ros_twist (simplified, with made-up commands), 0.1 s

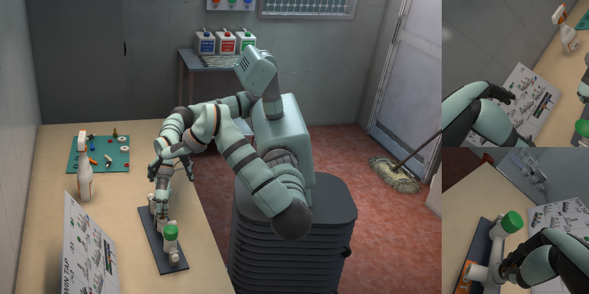R 438 229 101, 0 0 -100, 12 99 0, 1, tips 13 30 104, 20 42 106, 5 45 105. L 406 365 329, -1 0 -100, -100 0 1, 81, tips 13 10 103, 18 -89 104, 3 -90 105. Base. Camera 347 1303 973, -5 -86 -50, -100 1 8

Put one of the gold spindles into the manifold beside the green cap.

right_twist: {linear: {x: 0.000, y: 0.000, z: 0.000}, angular: {x: 0.00, y: 0.00, z: 0.00}}
right_gripper: {position: 0.000}
right_thumb: {thumb_x: 0.000, thumb_y: -0.030, thumb_z: 0.010}
right_index: {index_x: 0.010, index_y: 0.010, index_z: 0.010}
right_middle: {middle_x: 0.000, middle_y: 0.020, middle_z: 0.010}
left_twist: {linear: {x: 0.000, y: 0.000, z: 0.000}, angular: {x: 0.00, y: 0.00, z: 0.00}}
left_gripper: {position: 0.081}
left_thumb: {thumb_x: 0.000, thumb_y: 0.000, thumb_z: 0.000}
left_index: {index_x: 0.000, index_y: 0.000, index_z: 0.000}
left_middle: {middle_x: 0.000, middle_y: 0.000, middle_z: 0.000}
cmd_vel: {linear: {x: 0.000, y: 0.000}, angular: {z: 0.00}}
